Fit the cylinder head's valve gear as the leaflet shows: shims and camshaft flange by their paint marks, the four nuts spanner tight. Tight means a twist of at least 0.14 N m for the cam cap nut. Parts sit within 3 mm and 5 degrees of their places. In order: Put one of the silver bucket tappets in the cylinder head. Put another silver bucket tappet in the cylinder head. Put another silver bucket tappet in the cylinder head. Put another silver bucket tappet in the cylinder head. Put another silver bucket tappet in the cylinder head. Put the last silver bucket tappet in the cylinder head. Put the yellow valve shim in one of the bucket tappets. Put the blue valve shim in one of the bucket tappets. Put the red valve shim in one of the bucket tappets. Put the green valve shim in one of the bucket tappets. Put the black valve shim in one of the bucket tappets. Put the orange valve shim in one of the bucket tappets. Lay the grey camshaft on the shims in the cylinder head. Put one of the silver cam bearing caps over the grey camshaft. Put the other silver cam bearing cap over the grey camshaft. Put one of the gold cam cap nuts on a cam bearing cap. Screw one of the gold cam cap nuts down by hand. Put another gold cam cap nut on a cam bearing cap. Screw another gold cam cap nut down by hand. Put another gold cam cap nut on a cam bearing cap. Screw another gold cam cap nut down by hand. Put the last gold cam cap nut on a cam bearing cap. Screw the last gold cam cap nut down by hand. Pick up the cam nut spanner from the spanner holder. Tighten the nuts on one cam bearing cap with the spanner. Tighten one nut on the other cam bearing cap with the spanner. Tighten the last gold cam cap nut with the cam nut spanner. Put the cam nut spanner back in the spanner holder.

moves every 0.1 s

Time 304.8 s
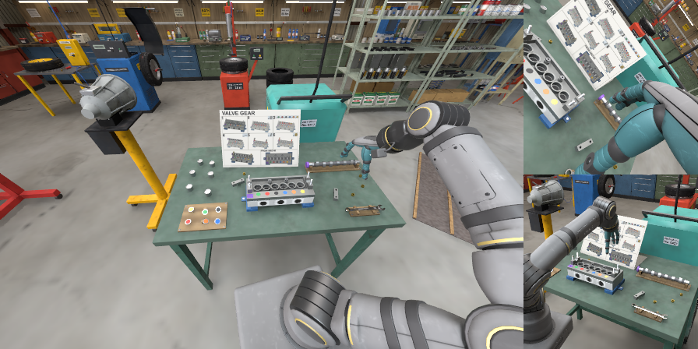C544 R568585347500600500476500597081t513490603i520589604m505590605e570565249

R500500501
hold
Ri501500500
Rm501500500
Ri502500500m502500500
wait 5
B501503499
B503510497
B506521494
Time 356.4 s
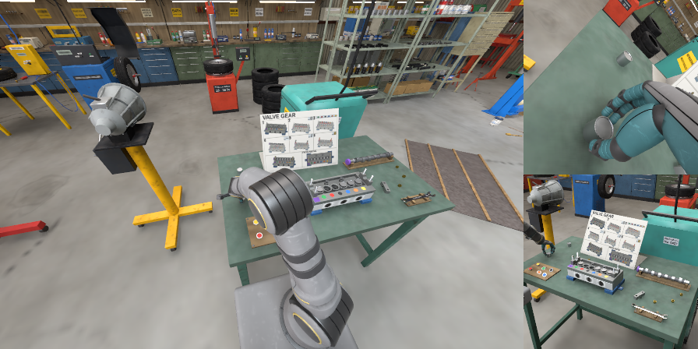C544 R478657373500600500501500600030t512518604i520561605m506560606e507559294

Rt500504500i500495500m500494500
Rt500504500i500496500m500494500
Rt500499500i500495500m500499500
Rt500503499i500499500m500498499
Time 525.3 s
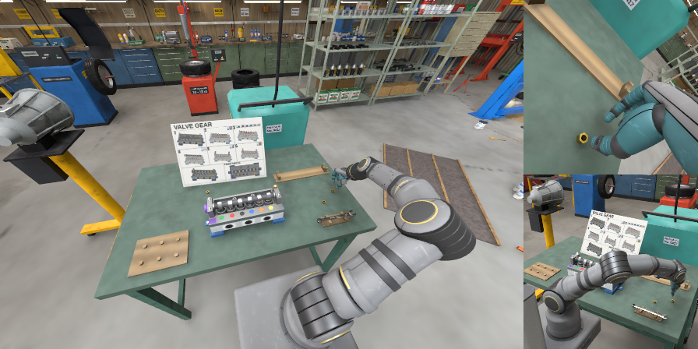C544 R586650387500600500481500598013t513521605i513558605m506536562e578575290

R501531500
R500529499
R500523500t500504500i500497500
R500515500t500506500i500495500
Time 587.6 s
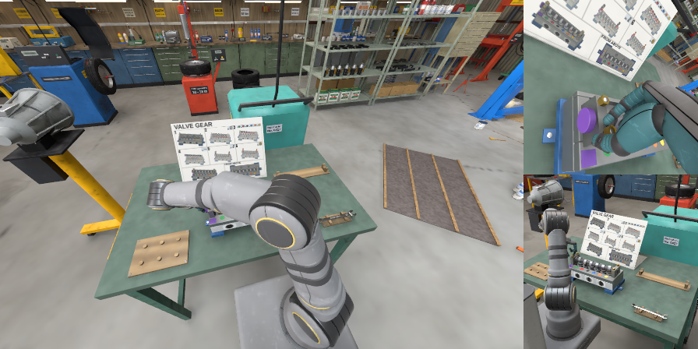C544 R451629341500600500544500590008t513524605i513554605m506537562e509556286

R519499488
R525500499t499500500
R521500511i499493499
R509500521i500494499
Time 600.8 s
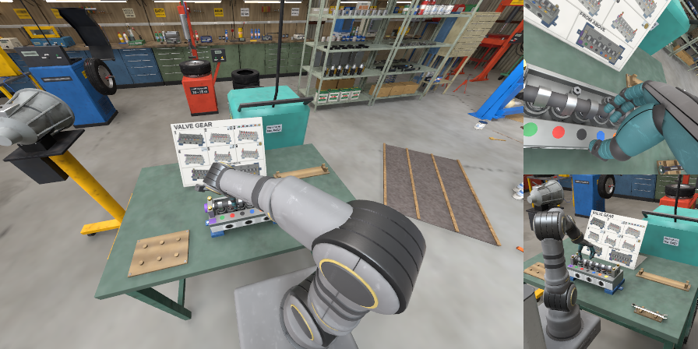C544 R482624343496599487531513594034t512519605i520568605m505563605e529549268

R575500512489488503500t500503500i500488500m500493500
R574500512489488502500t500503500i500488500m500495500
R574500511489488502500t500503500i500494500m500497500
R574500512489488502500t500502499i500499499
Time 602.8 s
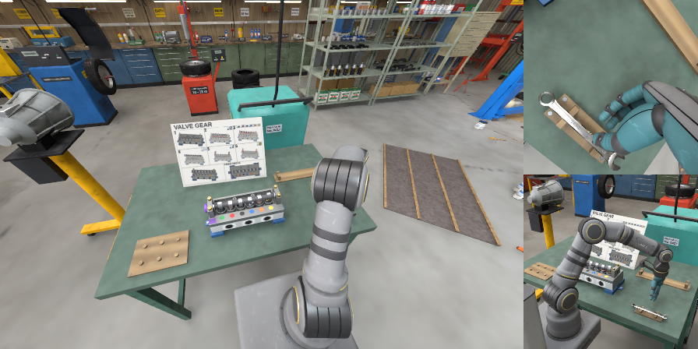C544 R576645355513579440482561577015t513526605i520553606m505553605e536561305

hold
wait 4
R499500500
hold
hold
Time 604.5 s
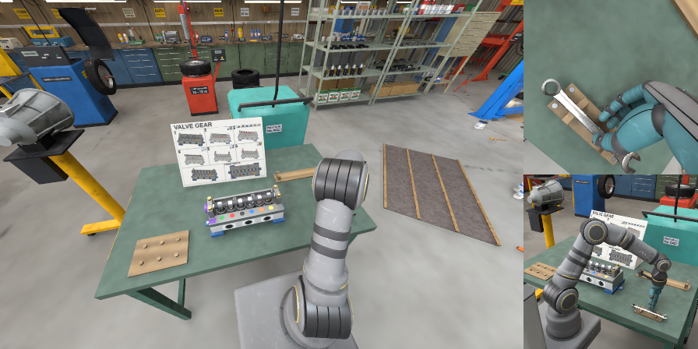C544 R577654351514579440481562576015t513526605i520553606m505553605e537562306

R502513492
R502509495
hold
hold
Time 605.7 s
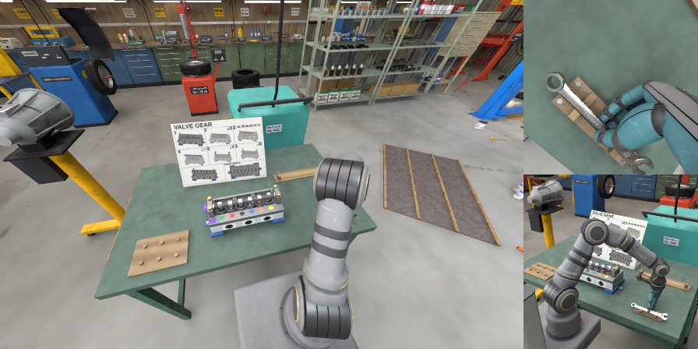C544 R578657349514579440481562576003t513531605i520546605m506546605e537562307

Rt502518494i498492498m499496497
Rt502518494i498492498m499494497
Ri498492497
hold
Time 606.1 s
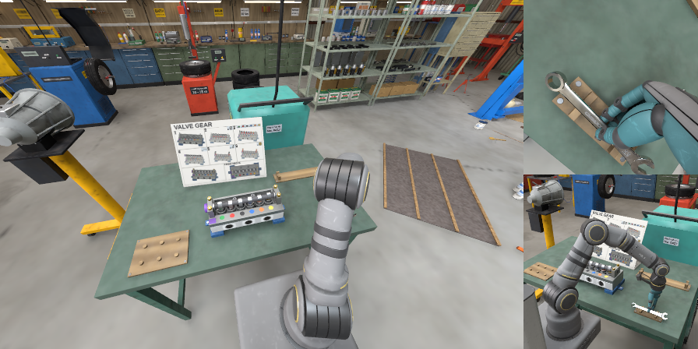C544 R578657349514579440481562576000t513533605i520545606m505545605e537562307

hold
R500496501
R500491501
R500485501
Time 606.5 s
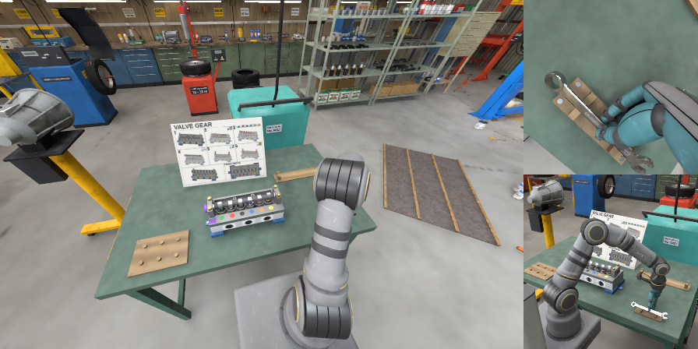C544 R578656349514579440481562576000t513533605i520545606m505545605e537562306

R500481500
R500481500
R500484500
hold
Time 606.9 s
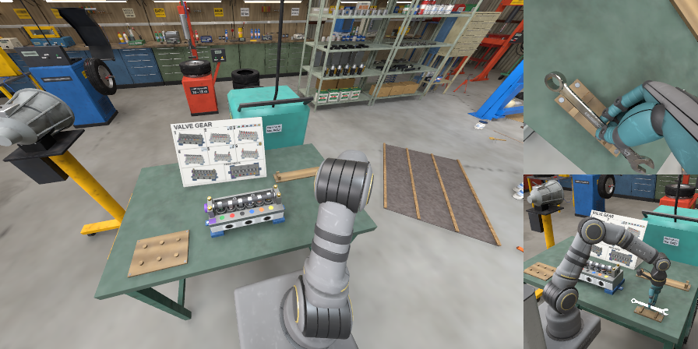C544 R578651349514579440481562576000t513533605i520545606m505545605e537560304

hold
hold
hold
Rt501515494i498492496
hold
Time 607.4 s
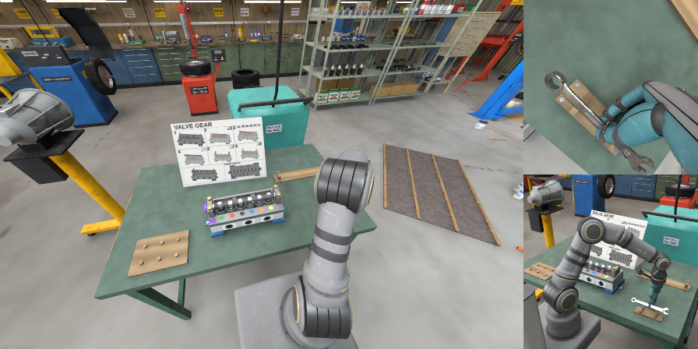C544 R578650349514579440481562576000t512533605i519545605m505545605e537560303

B500501500
B500509500
R500499500 B500523500
B500540499
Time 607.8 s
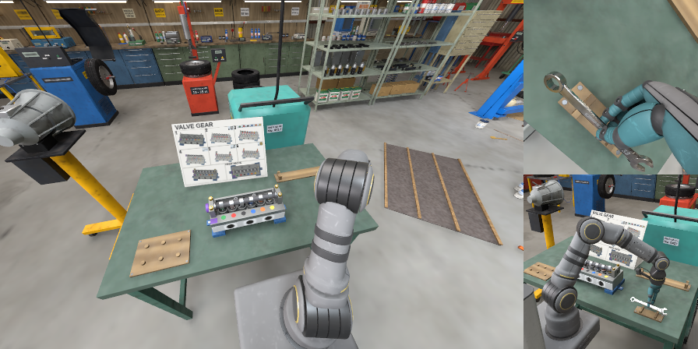C544 R577650348514579440481562576000t512533605i519545605m505545605e534560303

B500551499
R498499500 B500556499
B500554500
B500545500
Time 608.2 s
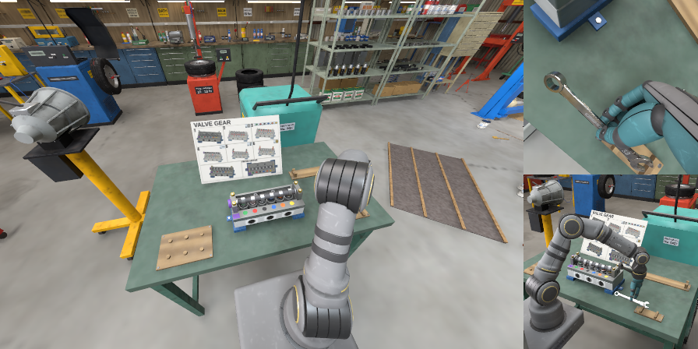C544 R578650349514579440481562576000t512533605i519545605m505545605e537560303

B500531500
hold
hold
hold
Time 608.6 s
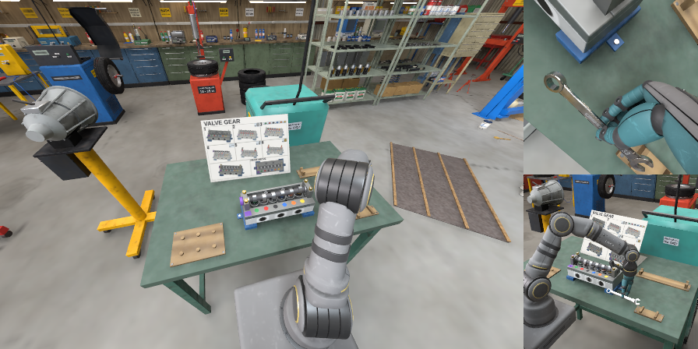C544 R578650349514579440481562576000t512533605i519545605m505545605e537560303

hold
hold
hold
hold
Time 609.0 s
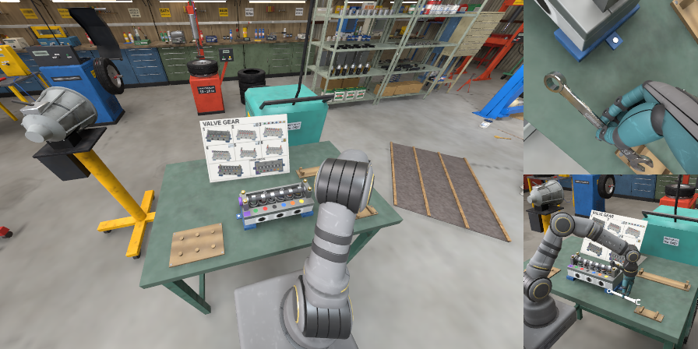C544 R578650349514579440481562576000t512533605i519545605m505545605e537560303

R493490499498494499500
R485480497495488498500
R472465494492478497500
R461454491489470495500
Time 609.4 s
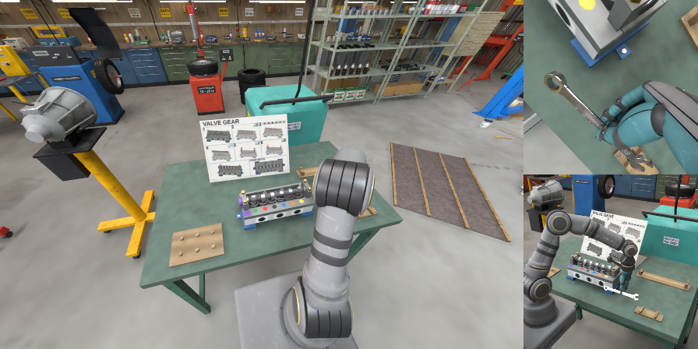C544 R573644347524575439473566570000t512533605i519545605m505545605e535558301

R451450488487464493500
R444450485486460491500
R438456483486459489500
R434462481487458488500
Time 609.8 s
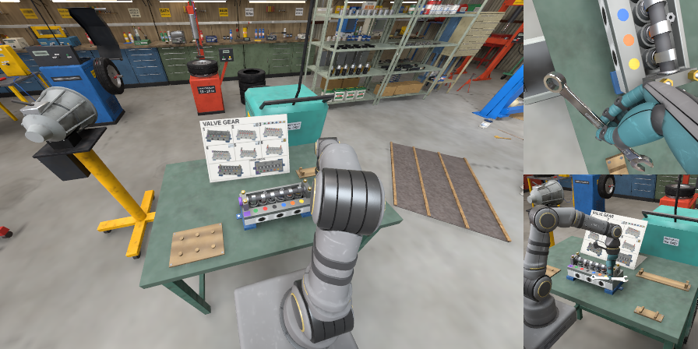C544 R558629343555564446455577546000t512533605i519545605m505545605e530552289

R430471480489458487500
R426478478491458486500
R424487477493459485500
R422493476494461485500
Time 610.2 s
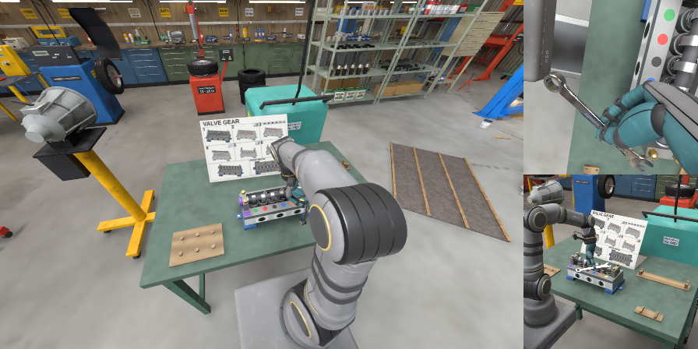C544 R536622338582549471454587517000t512533605i519545605m505545605e528550279

R422498476496465486500
R422501476497469487500
R426503477499470488500
R432506477500470488500
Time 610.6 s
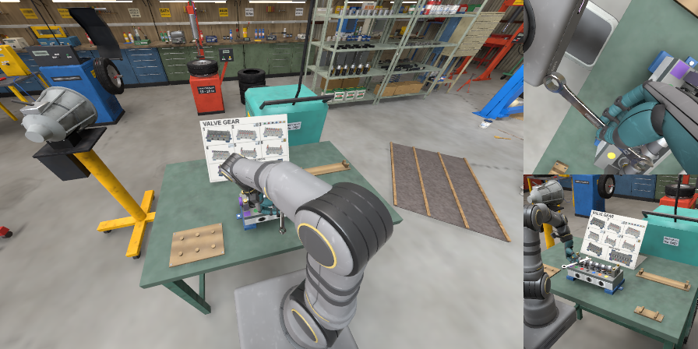C544 R513622332593536501464593500000t512533605i519545605m505545605e524550277

R443508480501468488500
R456511483502468488500
R468515488502471490500
R478520491502476492500
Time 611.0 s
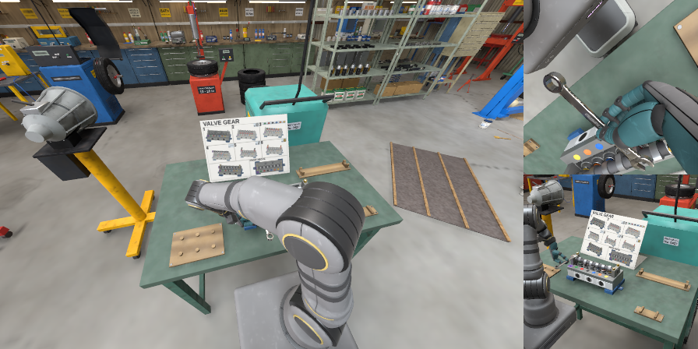C544 R499625328592524532477597493000t512533605i519545605m505545605e518551278

R487521495501485495500
R494519497501492497500
R498513499
R500507500
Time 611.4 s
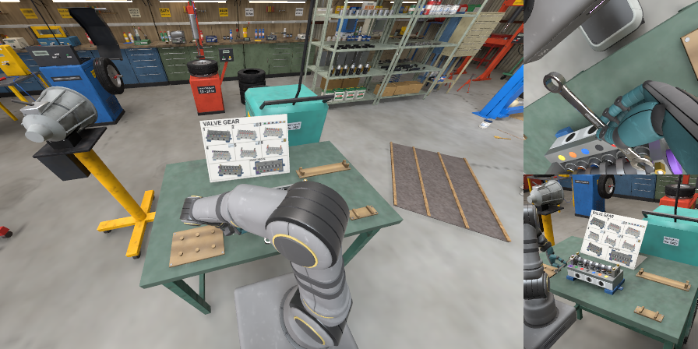C544 R496630327589520541482598492000t512533605i519545605m505546605e515552279

hold
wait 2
R501500501
R499501502503499499500
R498503504506498497500
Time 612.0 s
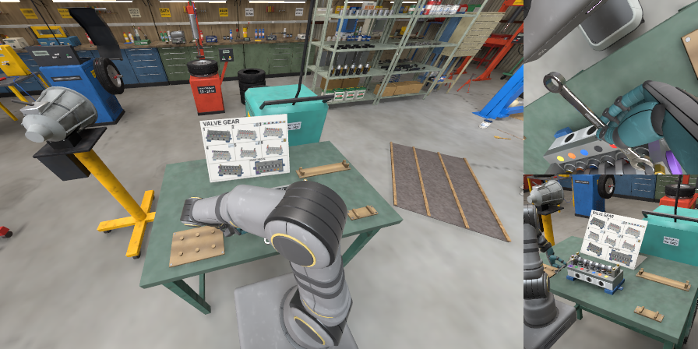C544 R496631327589519541482598493000t512533605i519545605m505545605e514552280

R497504505507497496500
R497505505
R497504506503499498500
R496502506
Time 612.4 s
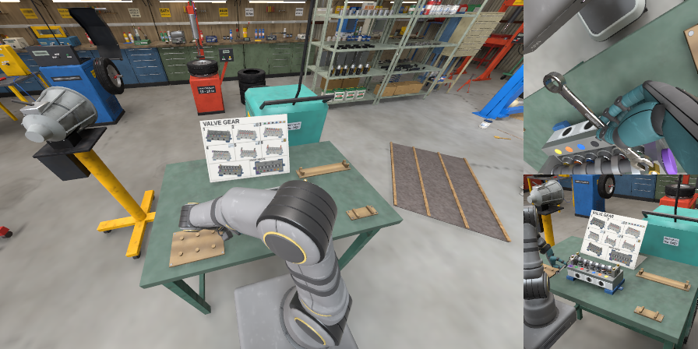C544 R495632328589514544485599498000t512533605i519545605m505545605e512553281

R496501507
R496500507
R495500507
R495500507
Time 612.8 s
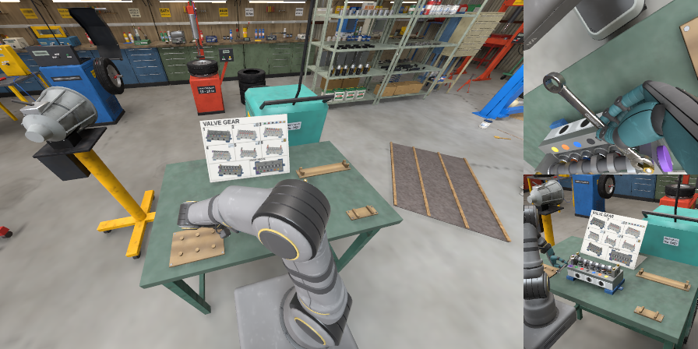C544 R493632330589513544486599498000t512533605i519545605m505545605e510554282

R496500507
hold
R499499503
hold
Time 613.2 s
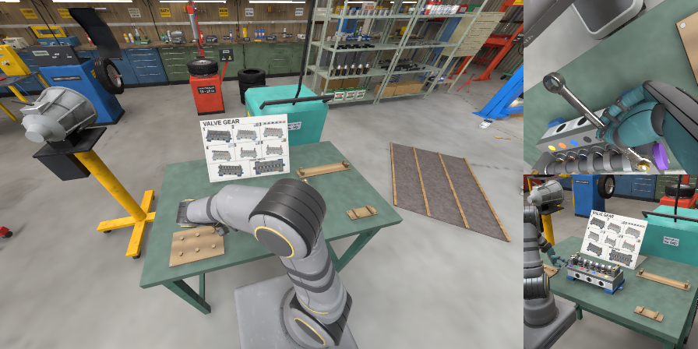C544 R492632332589513544486599498000t512533605i519545605m505546605e509555283

hold
hold
R496500500500507500500
R491500499500514500500
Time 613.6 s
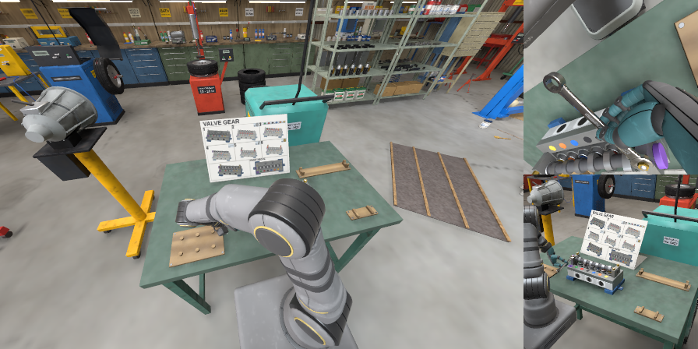C544 R492632332589514543486599498000t512533605i519545605m505545605e509555283

R486500499500521500500
R484500500500523500500
R484499501500524500500
R484499502500524500500
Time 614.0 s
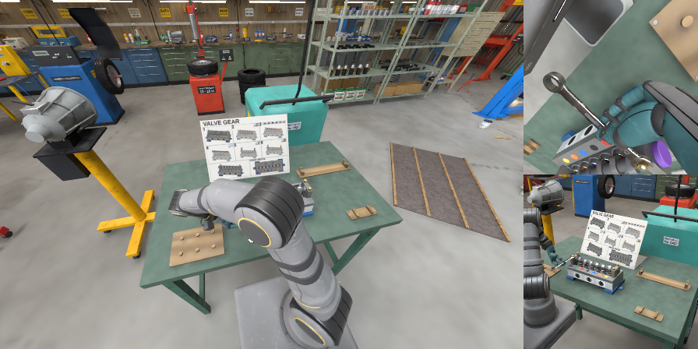C544 R487632330597513519486599502000t512533605i519545605m505546605e503559289

R484500503500525500500
R484500504500525500500
R483500505500524500500
R484500505500523500500
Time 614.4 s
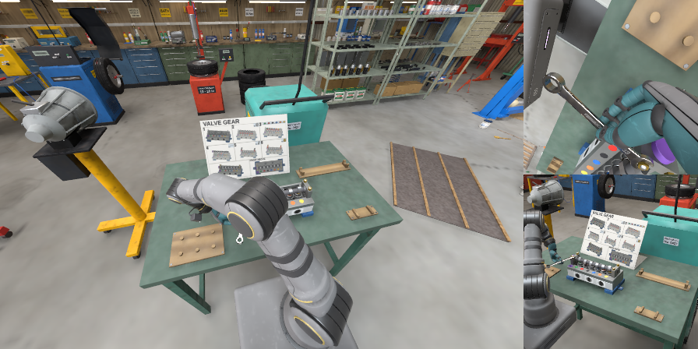C544 R483632330599513494487599506000t512533605i519545605m505546605e498564294

R488500505500517500500
hold
R497499502
hold
